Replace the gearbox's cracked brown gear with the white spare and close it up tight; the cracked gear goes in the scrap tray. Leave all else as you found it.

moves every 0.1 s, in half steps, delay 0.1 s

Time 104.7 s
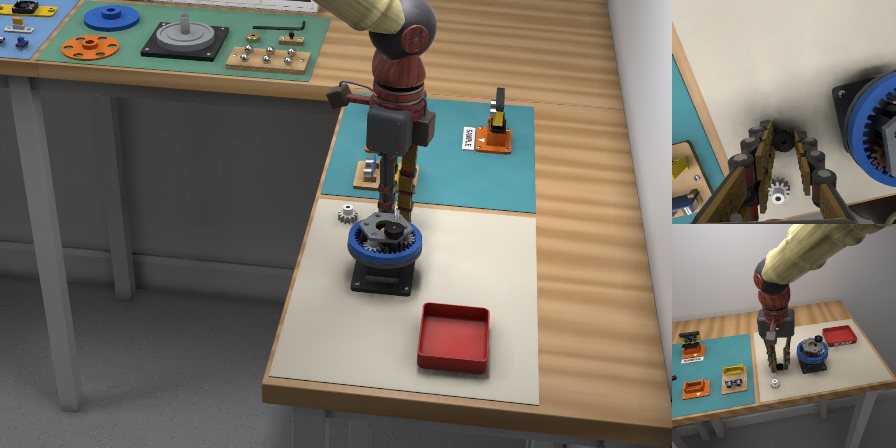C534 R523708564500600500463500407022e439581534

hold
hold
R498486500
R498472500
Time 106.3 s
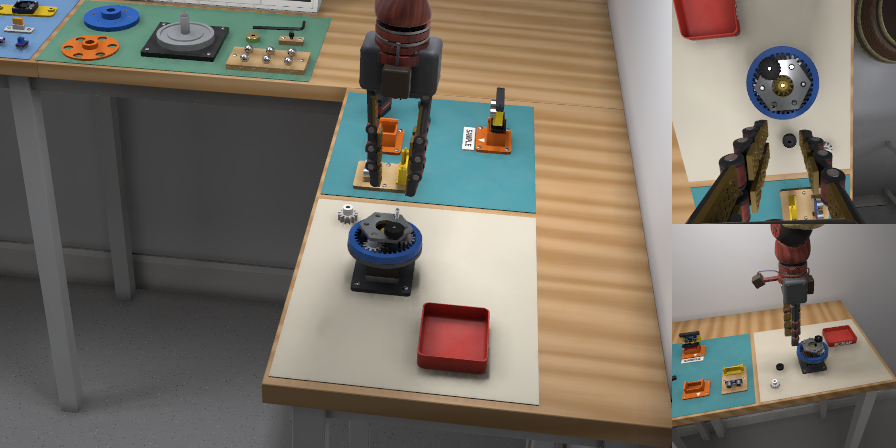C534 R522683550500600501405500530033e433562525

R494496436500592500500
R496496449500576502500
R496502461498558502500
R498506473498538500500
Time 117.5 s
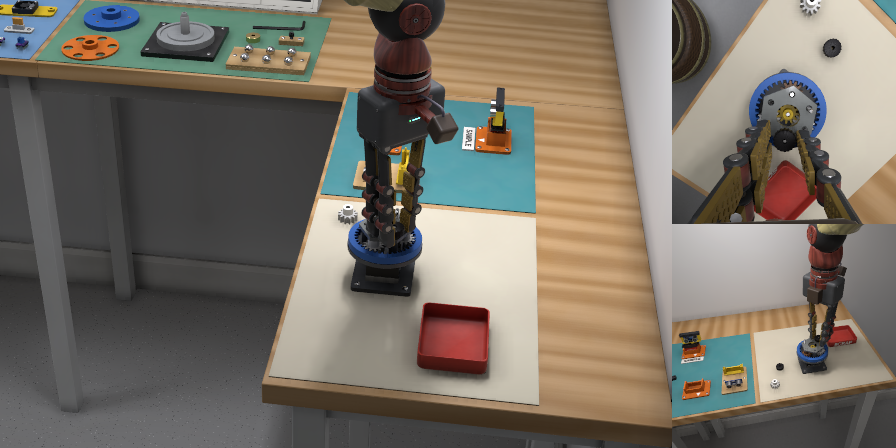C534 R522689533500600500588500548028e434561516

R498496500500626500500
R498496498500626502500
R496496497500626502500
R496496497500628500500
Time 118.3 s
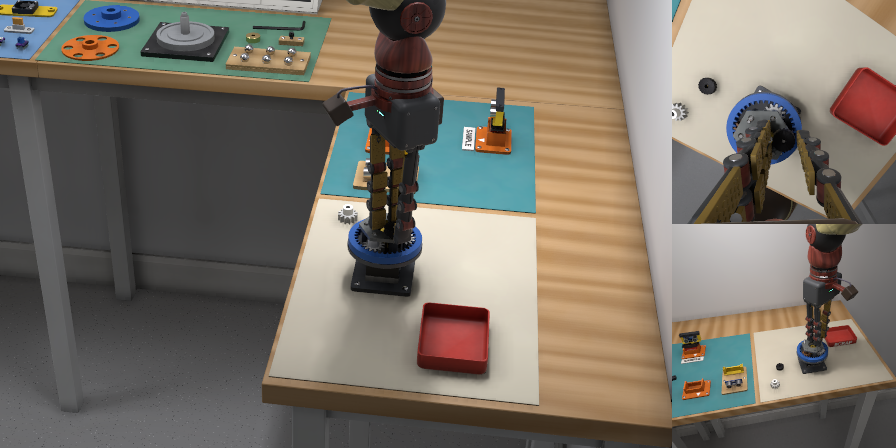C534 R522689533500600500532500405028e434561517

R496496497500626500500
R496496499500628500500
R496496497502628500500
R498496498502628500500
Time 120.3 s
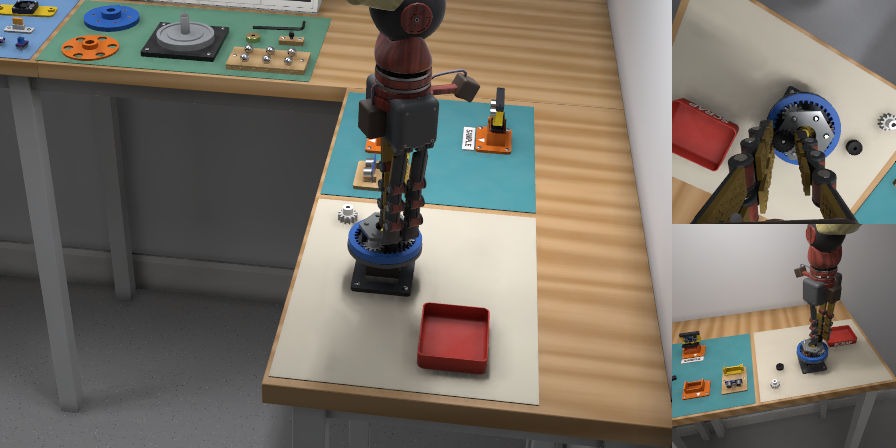C534 R522689533500600500461500592022e434561517

R498496498500374498500
R498496498500372498500
R498496498500372498500
R498496498500372498500
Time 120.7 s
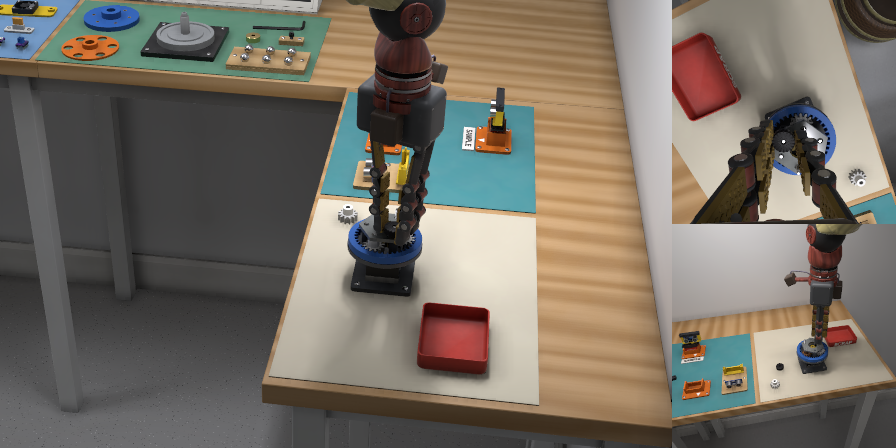C534 R522689533500600500408500539022e435561517

R498496498500372498500
R498496498500370498500
R498496498500370498500
R498496498500372498500
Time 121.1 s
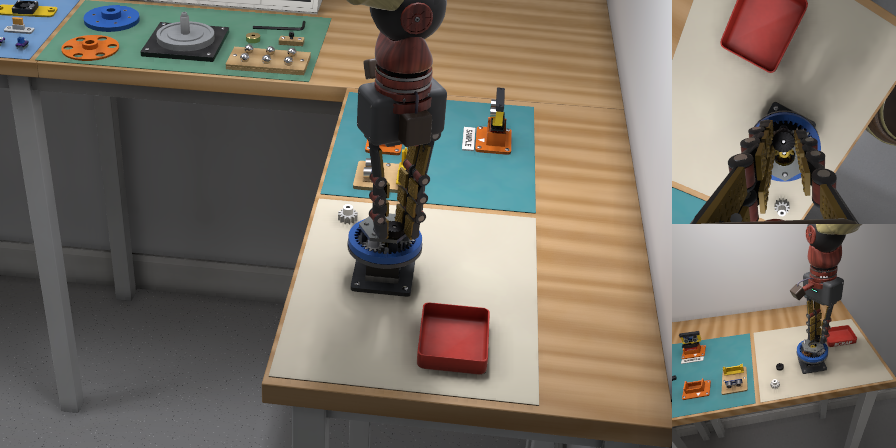C534 R522689533500600500412500452022e435561517

R498496498500372498500
R498496498502372498500
R498496500502372498500
R496496499500372498500
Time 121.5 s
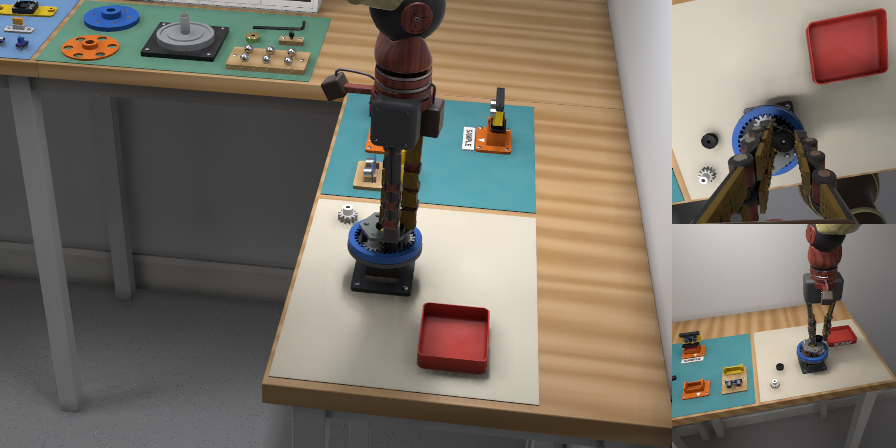C534 R522689533500600500483500401022e435561517

R496496499500370498500
R496496497500370500500
R496496497500372500500
R496496497500372498500
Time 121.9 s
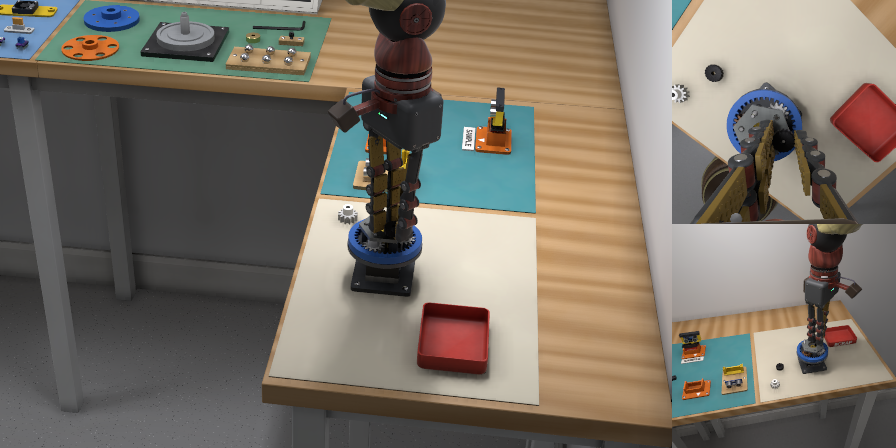C534 R522689533500600501567501425022e434561516

R496496497500372498500
R496496497500372498500
R496496497498372498500
R496496497498378498510
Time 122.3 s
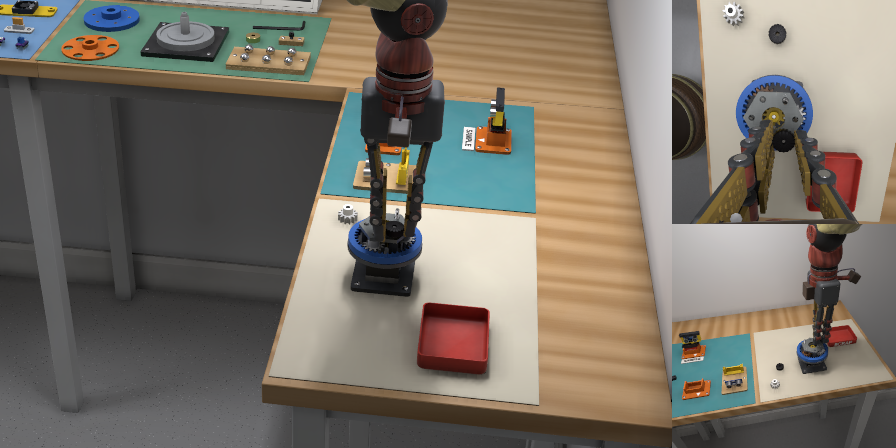C534 R522689533499600501600501505022e435561516

R496496497500420498506
hold
hold
R496496497500500500500
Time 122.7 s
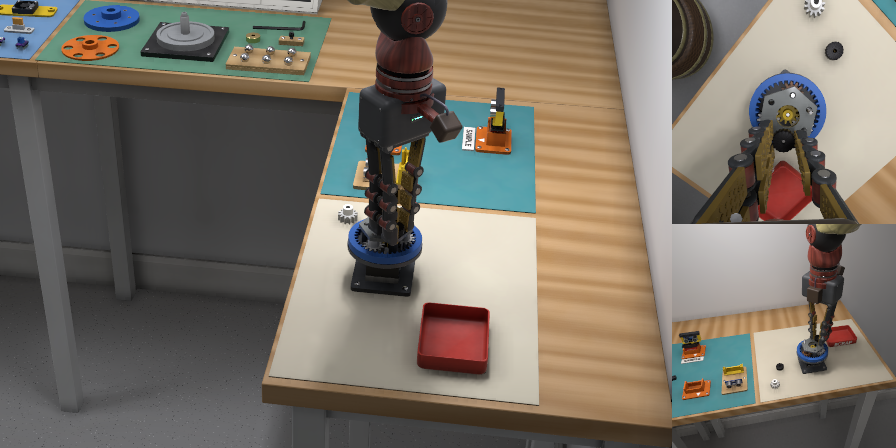C534 R522689533499600501581500559022e435561517

Re498526502
R498496500500508498500
R498496500500550500500
R498496498500596500500
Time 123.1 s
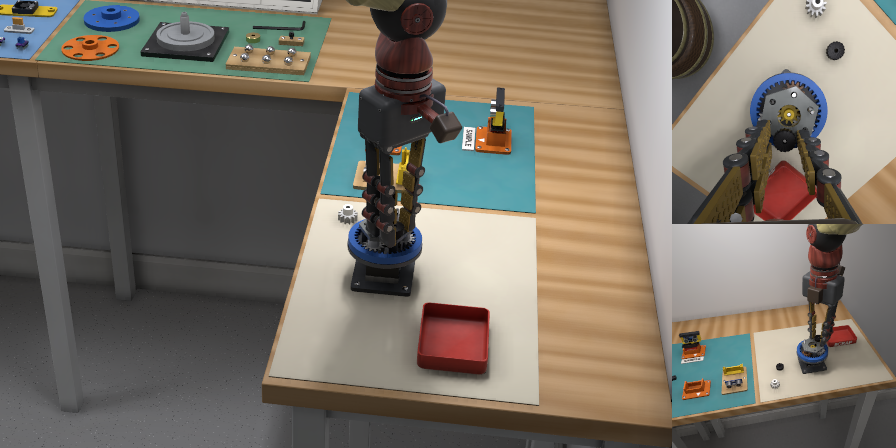C534 R522689533500600501582500558028e434562516

R498496498500622500500
R496496497500626500500
R496496497500626502500
R498496498500626502500
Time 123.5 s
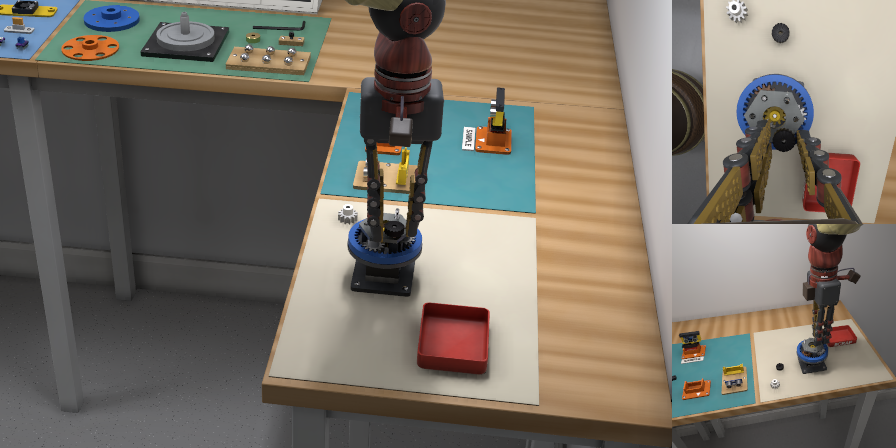C534 R522689533500600500599500486028e434561516

R498496498500628500500
R496496499500628500500
R496496499500628500500
R498496500500626500500
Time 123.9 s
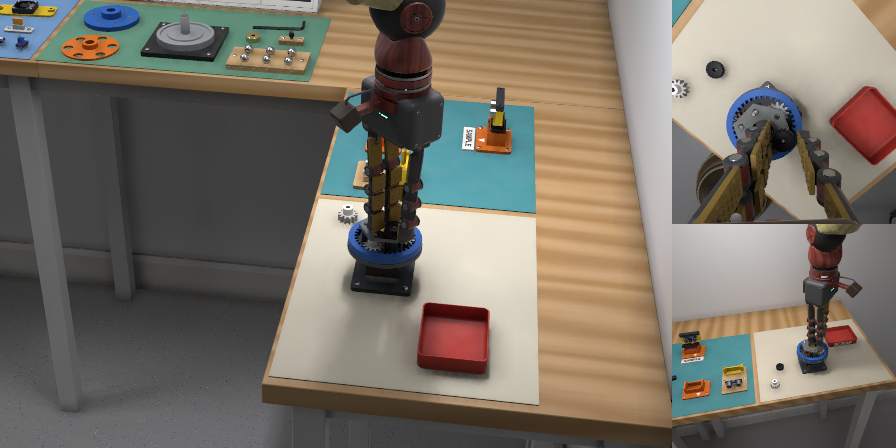C534 R522689533500600500552500415028e434561517

R498496498500626500500
R498496498502626500500
R496496497502628500500
R496496497500628500500
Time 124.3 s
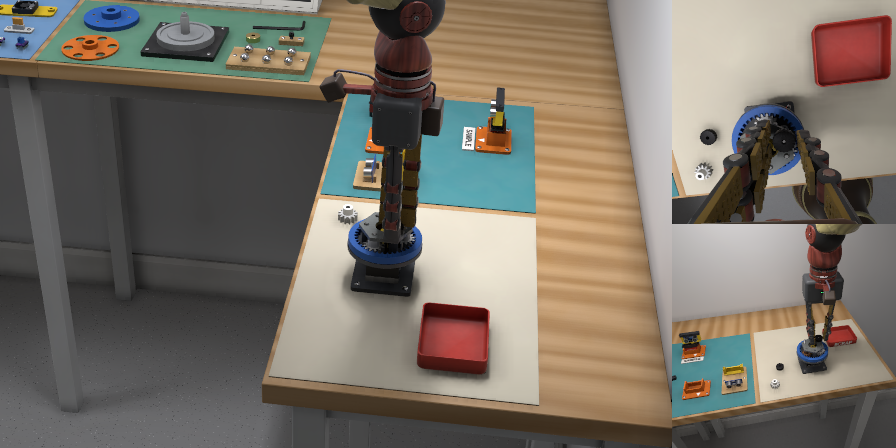C534 R522689533500600500467500406028e434561517

R496496497500628502500
R498496500500626502500
R498496498500626500500
R498494498500626500500
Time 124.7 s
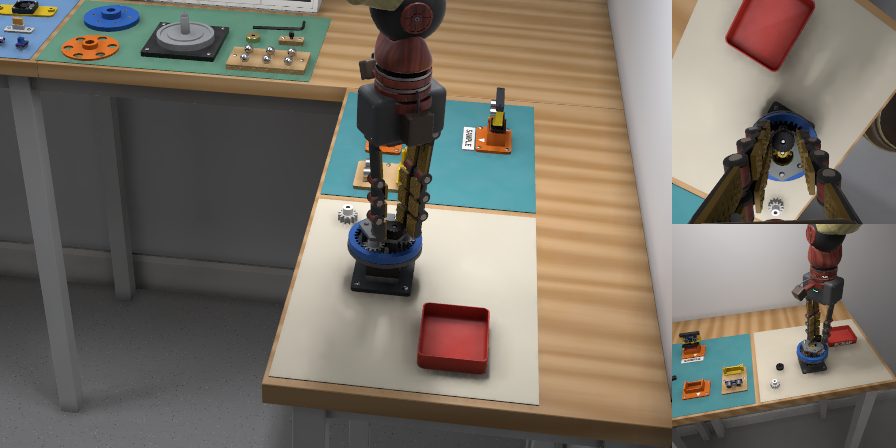C534 R522689533499600500406499467028e434561517

R496494497500628500500
R498496500500628500500
R498496500500628500500
R498496500500620500487
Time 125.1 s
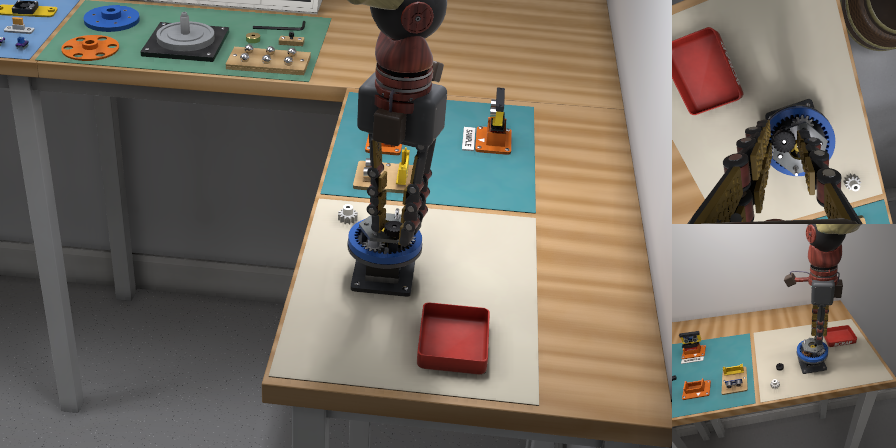C534 R522689533499600500415499552028e434561517

R496496497500582500500
R496496497500542500500
Re500522498
R498496498500504498500
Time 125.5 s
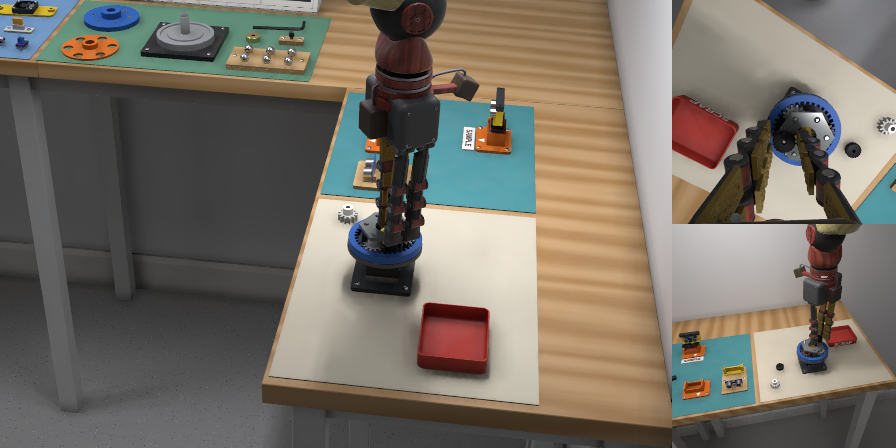C534 R522689533499600500459500591025e434561517

hold
hold
hold
R498496498500500500504
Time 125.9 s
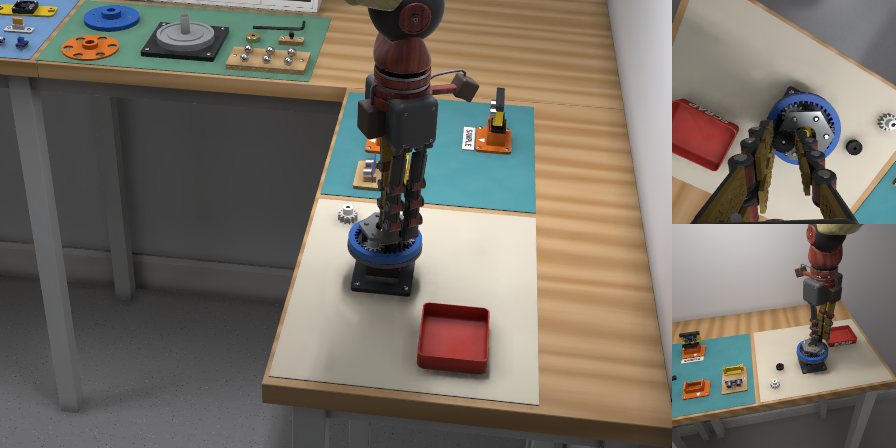C534 R521689533500600500461500592022e434562516

hold
hold
R498494498500450500500
R498494498500400500500
R498494498500372498500
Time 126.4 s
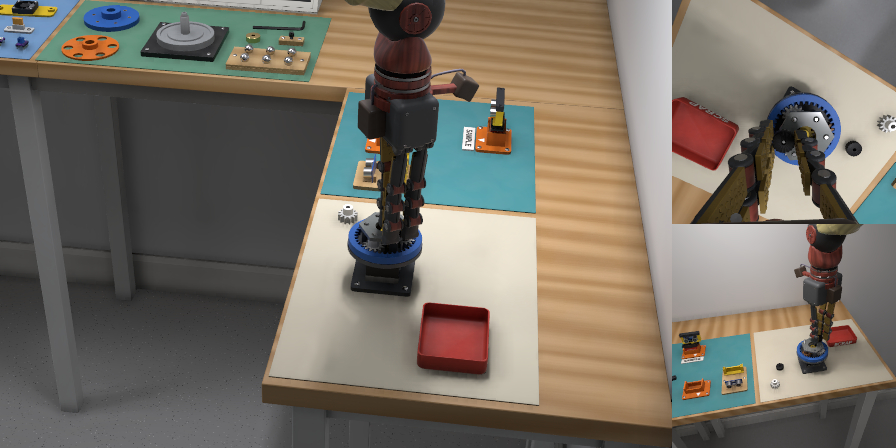C534 R521689533500600500452500588022e434562517

R498494498500370498500
R498494498500370498500
R498494498500372498500
R498494500500372498500
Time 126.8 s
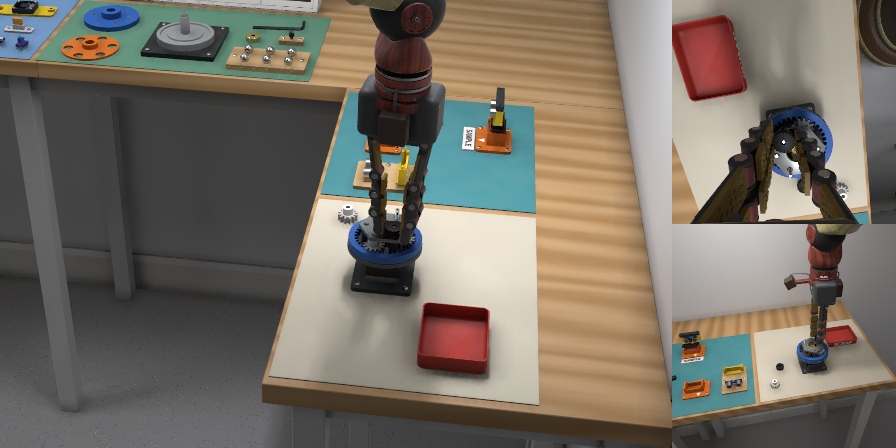C534 R522689533500600500401500517022e434562517

R498494500500372498500
R498494500502372498500
R498494500502372498500
R496494499502372498500
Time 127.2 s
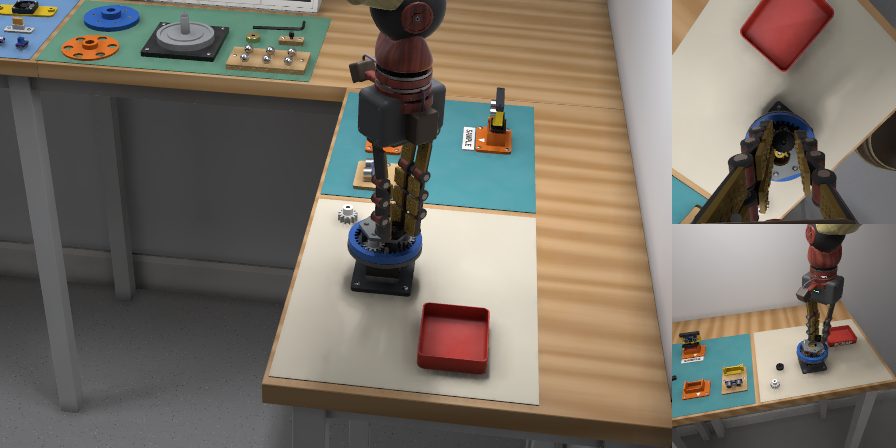C534 R522689533500600500425500434022e434562517

R496496499500370498500
R496496499500370498500
R496496499500372500500
R496494497500372500500
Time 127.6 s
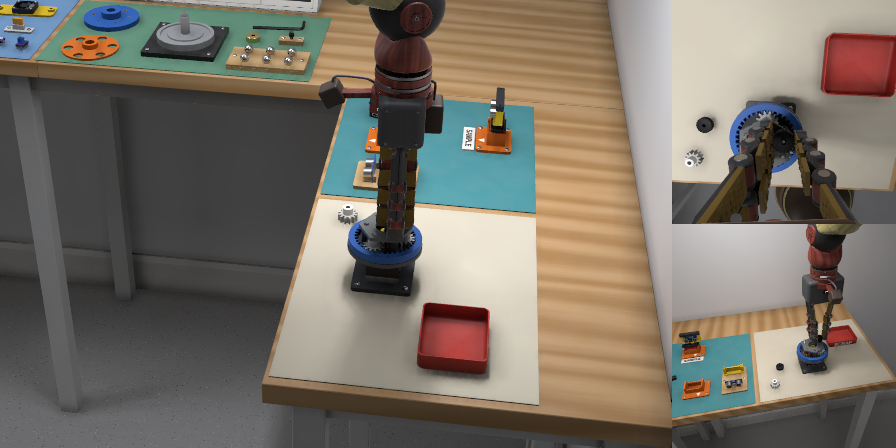C534 R522689533500600500506500400022e434561517

R496494497500372500500
R496496497500372500500
R496496497500372500500
R496496497500370498500
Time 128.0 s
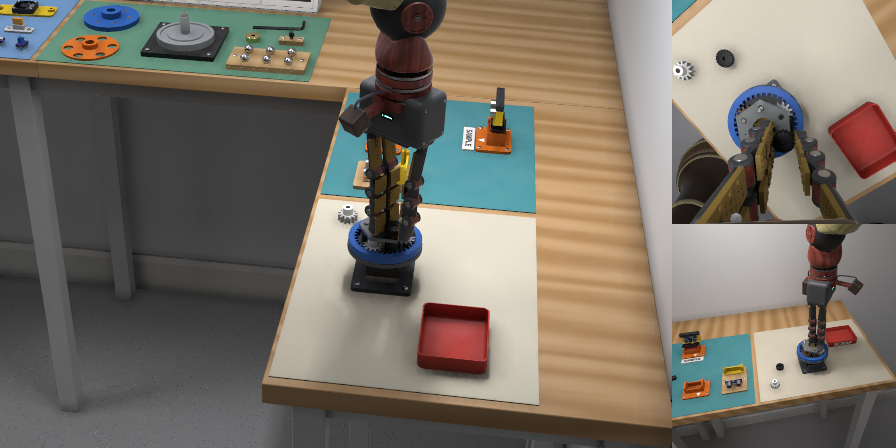C534 R522689533500600500581500442022e434561517

R496494497500370498500
R496496497500372498500
R496496497500380498510
R496496497500422498506
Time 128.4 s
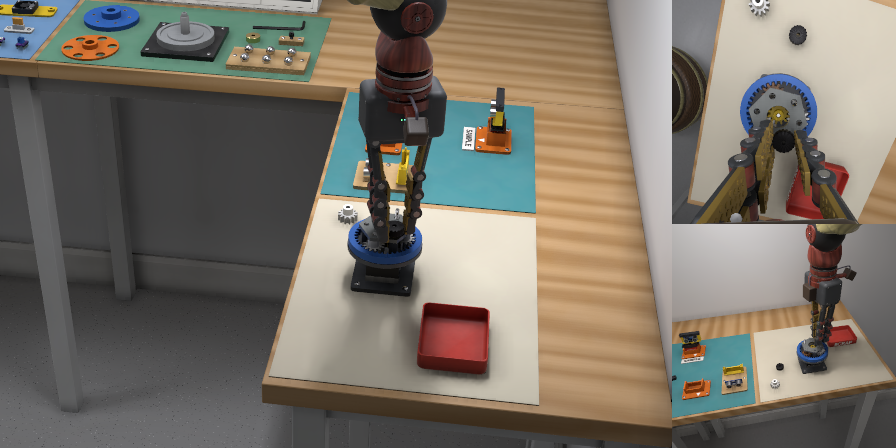C534 R522689533499600500596500527022e434561517

R496496497500468498500
Re504524503
R498496498500500500500
hold
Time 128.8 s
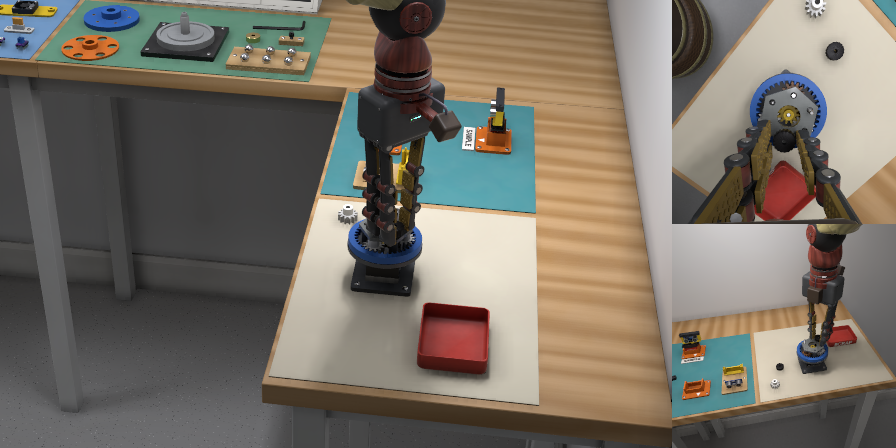C534 R522689533500600500581500559028e434561516

R498496498500508500500
R496496497500550500500
R496496497500594500500
R498494500500620500500
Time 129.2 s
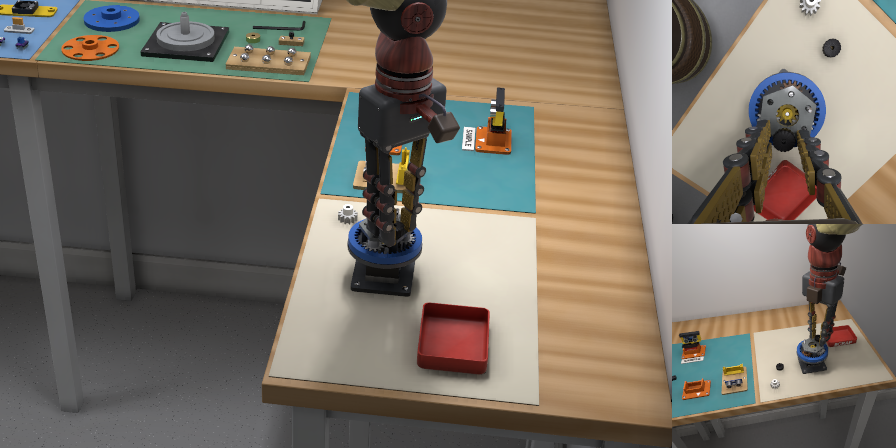C534 R522689533500600500588500548028e434562516

R498496500500626500500
R498496500500628500500
R496496497500628500500
R496496497500628500500
